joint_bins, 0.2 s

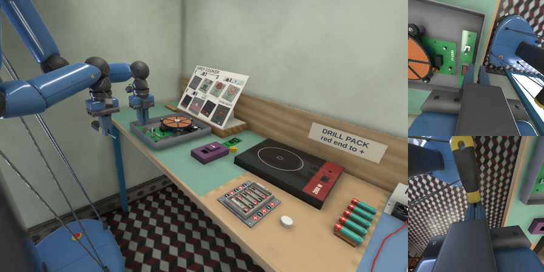R joints -31 -23 126 0 -102 -67, 259 -108 971, 0 0 -100, 99 15 0, 5. L joints -37 13 86 -1 -99 -52, 429 -48 952, 1 1 -100, -100 -1 -1, 14. Torso joints 845. Base. Camera 80 -840 1295, 61 67 -43, 76 -65 7

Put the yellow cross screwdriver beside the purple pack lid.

143 127 129 128 128 124 0 128 128 122 128 133 128 37 128 128 128 128
